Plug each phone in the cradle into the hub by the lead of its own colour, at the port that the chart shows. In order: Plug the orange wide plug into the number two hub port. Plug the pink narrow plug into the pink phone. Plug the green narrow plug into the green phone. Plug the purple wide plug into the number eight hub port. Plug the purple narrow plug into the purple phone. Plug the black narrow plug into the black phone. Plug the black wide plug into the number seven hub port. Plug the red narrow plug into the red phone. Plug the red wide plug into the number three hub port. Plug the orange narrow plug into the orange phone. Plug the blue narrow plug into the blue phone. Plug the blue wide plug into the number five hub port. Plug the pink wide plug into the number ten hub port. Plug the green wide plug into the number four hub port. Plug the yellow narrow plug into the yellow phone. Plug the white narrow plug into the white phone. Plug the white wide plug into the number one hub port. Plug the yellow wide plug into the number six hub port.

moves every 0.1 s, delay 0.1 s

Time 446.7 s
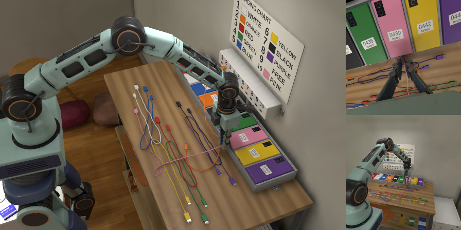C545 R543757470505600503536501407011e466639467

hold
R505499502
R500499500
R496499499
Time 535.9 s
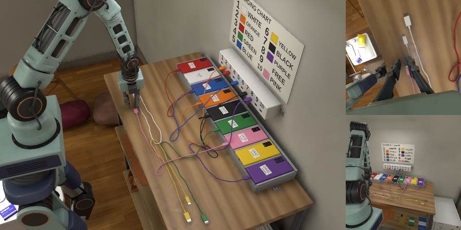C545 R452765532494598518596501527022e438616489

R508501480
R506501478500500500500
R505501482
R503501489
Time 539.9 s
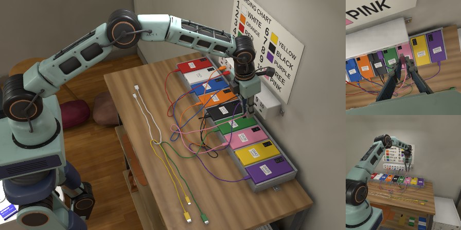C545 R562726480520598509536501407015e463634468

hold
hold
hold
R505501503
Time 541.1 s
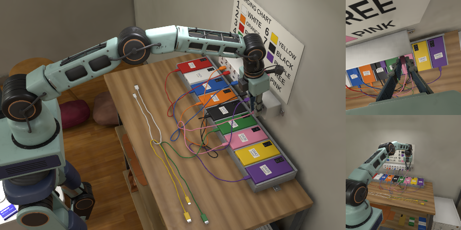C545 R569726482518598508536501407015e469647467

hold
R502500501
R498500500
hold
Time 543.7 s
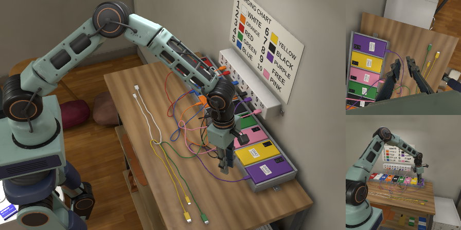C545 R539736429514599490438501422022e458625464

R474527453500524501500e512514489
R479523462500518501500e511514490
R483519469500513501500
R486516475500509500500
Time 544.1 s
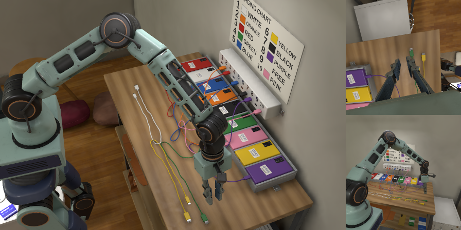C545 R527748407508599487412501453022e463631458

R491513483500504500500
R494509490500502500500
hold
R499501499
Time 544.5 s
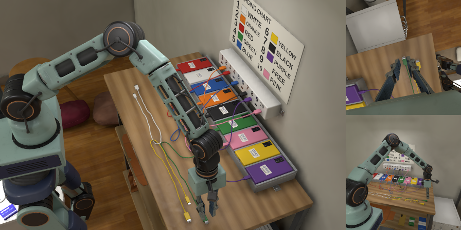C545 R522755398506599487407501464022e465633454

hold
hold
R497513510500498500500
R495526518499498500500
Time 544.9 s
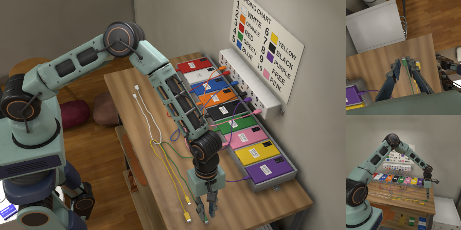C545 R521755397506599486407501464022e465633454

R497526513499499500503
R499519505
R500510500
hold
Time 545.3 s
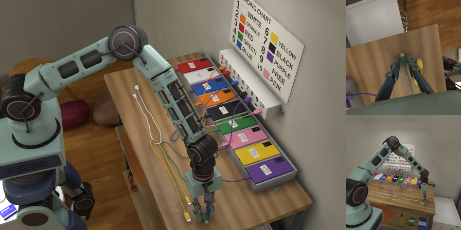C545 R520765402506599486407500463025e467637456

R500500500500500500497
R500500500500500500475
hold
hold
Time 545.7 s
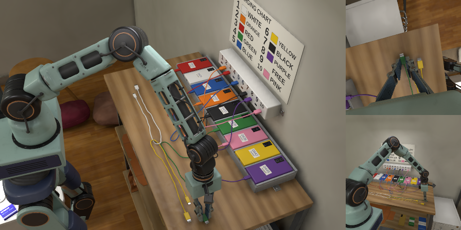C545 R520766402506599486407500463015e467638455

hold
hold
hold
R499489500
R499477502500499500500
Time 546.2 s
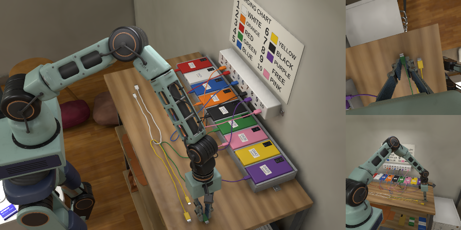C545 R520766402506599486407500463015e467638455

R496468510500496500500
R492468522500493501500
R485477538500490501500
R480489552500488500500
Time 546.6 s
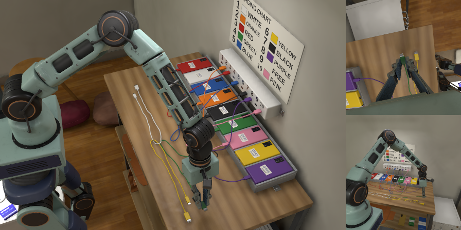C545 R518753409507599486410501455015e461628459

R478497557499486500500
R478500559500484501500e476483528
R477501559500483501500
R478500558500482500500
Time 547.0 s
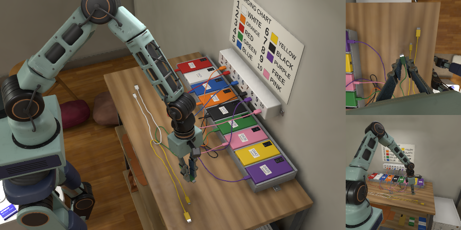C545 R508751434511599488423500436015e450618471

R478500558500481500500
R478500559501480500500
R482498559501480500500
R488494558500480501500
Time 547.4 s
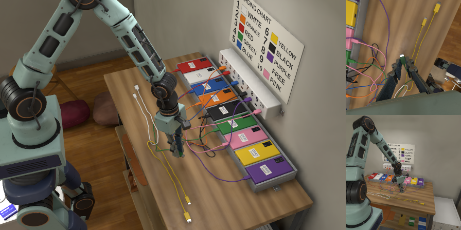C545 R498751459515598491445501417015e439612479

R502486557500479500500
R517479552500479500500
R529473546501480500500
R536470540501480500500
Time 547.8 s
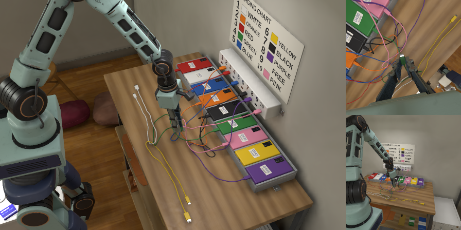C545 R501744483517598496474500404015e431609486

R538469538500480500500
R538470537500481499500
R538470537501482499500
R539469539501482499500e514513504
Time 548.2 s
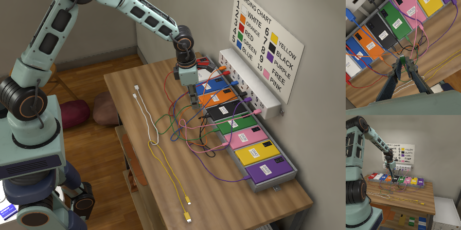C545 R515732498517599500499500400015e433611486

R537470539501484499500
R534475541501486499500
R529490538501488499500
R523507534501489499500
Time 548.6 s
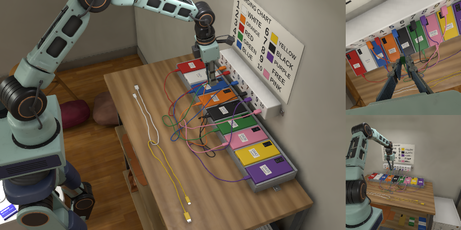C545 R533718518517598506526501404015e441619489

R521518523501493498500
R521519514501495499500
R520513508
R516506506
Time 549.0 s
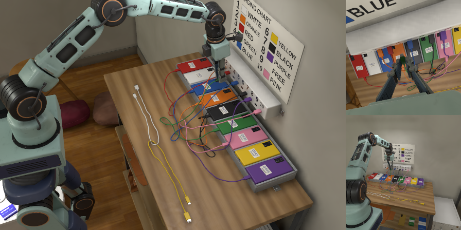C545 R542725527516598507536501407015e450632492

R509501504500500499500
hold
hold
hold
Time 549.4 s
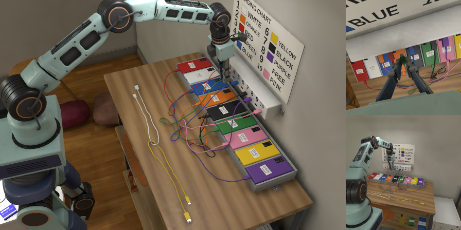C545 R546726528517598508536501407015e454638492

R505500502
R509501503
R509502503
R507500503
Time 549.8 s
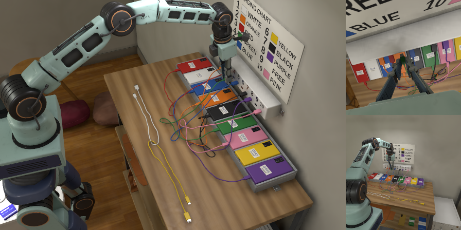C545 R548726529517598507536501407015e456640492

R506499503
R508500503
R509500503
R510500504
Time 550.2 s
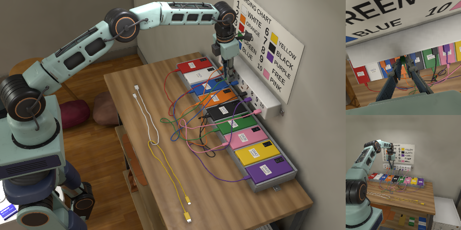C545 R550726530516599507536501407015e458646491

R509500503
hold
R502500500501500498500
R499500499
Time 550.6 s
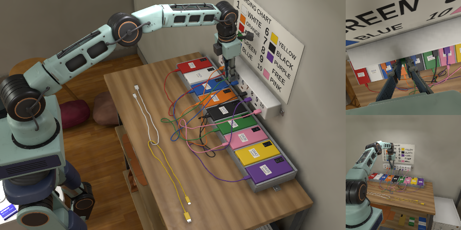C545 R551726530515599507536501407015e460649491

R498500499
R498500499
hold
hold
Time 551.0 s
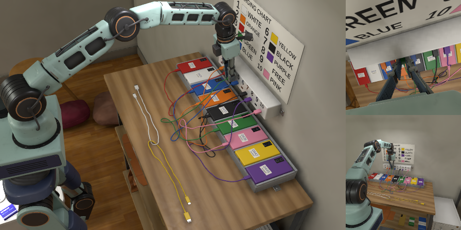C545 R551726530517598508536501407015e458645491

R498500499499500500510
R498500499499500500507
hold
hold
R500494499
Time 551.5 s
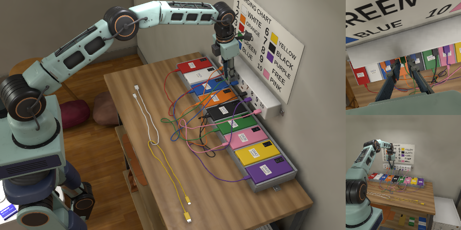C545 R550726530518598507536500407022e458644492

R497484497
R493477487500503501500
R488479472500508501497
R484487457500512501500
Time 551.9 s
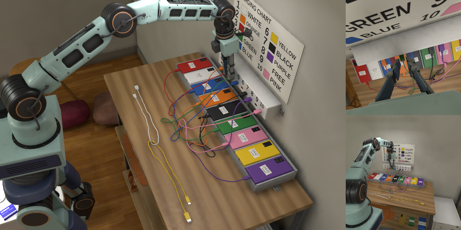C545 R549720528517598507535501406022e456640491

R481496446500516502500
R480504441500520503500e483471490
R480511441500522503500e486479492
R479516442499524503500e490484491
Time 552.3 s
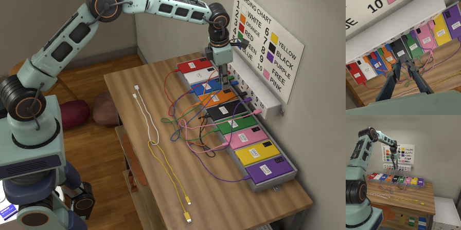C545 R541718506516599504512502401019e448623485

R480519444499525503500e495490492
R480522444500527503500
R480523445500527504500
R481523445500527504500
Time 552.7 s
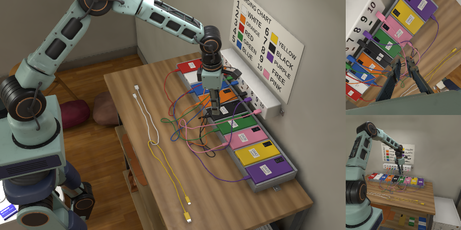C545 R532726481513599498474502404019e444618481

R481523445501527503500
R480523445501527502500
R480523444501526502500
R480524445502525502500
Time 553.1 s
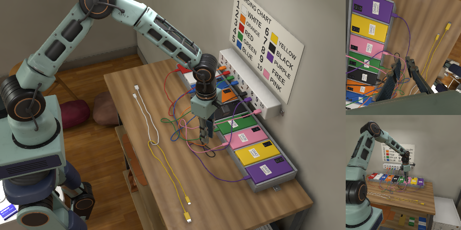C545 R524736457507600496437501422019e447618476

R480524445502523502500
R482522447501520502500e515509482
R482520450501518501500e514510481
R484519457501514501500
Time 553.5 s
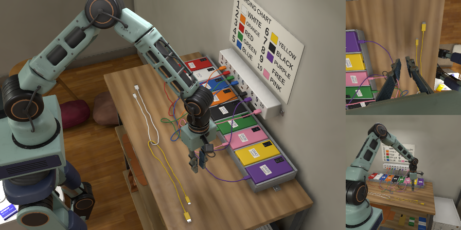C545 R515746433503600497414501448019e453621467

R488515466500509500500
R491513475500506500500
R493511483
R497508490500501500500
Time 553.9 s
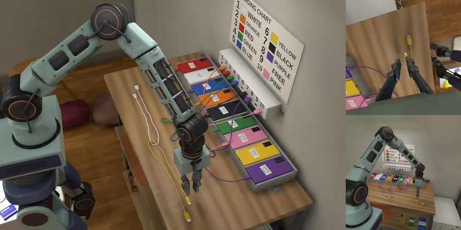C545 R510753417502600498407501463019e458624459

R499503496
hold
R500500500
hold
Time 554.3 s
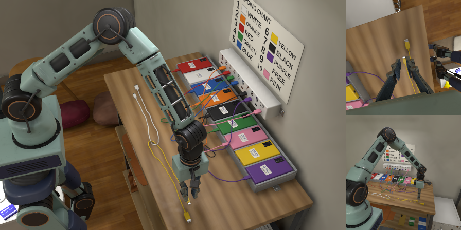C545 R509755414502600498407501464019e459625457

R498507505499501500500
R496520514499502501500
R496527516499502501500
R498523508
